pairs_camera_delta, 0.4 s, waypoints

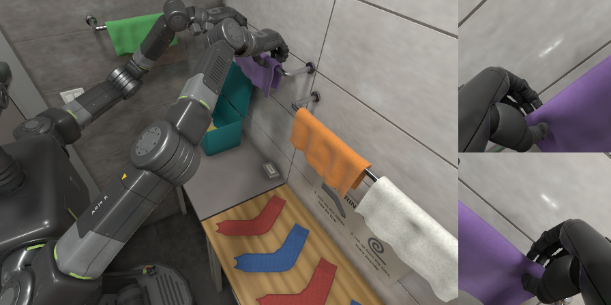R 119 -271 770, 37 37 85, 67 -75 3, 18, tips 16 32 123, 21 66 125, 4 65 125, -13 61 122, -28 62 109. L 36 -390 884, 57 38 72, -74 62 26, 19, tips 16 -30 124, 21 -64 125, 4 -64 124, -12 -61 122, -28 -62 109. Base. Camera 1755, 0 -69 -73

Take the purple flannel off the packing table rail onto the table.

R: position x=-2 y=-1 z=-3 rotation rx=+0.0 ry=+0.0 rz=+0.0 grip=-18 thumb thumb_x=+0 thumb_y=+8 thumb_z=-2 index index_x=+0 index_y=-6 index_z=-2 middle middle_x=+0 middle_y=-3 middle_z=-1 ring ring_x=+0 ring_y=-1 ring_z=+0 little little_x=+0 little_y=+0 little_z=+0 | L: position x=-2 y=-2 z=-4 grip=-19 thumb thumb_x=+0 thumb_y=-10 thumb_z=-3 index index_x=+0 index_y=+6 index_z=-2 middle middle_x=+0 middle_y=+2 middle_z=+0 ring ring_x=+0 ring_y=+2 ring_z=+0 little little_x=+0 little_y=+1 little_z=+0 | base forward=+0 left=+0 turn_left=+0.0
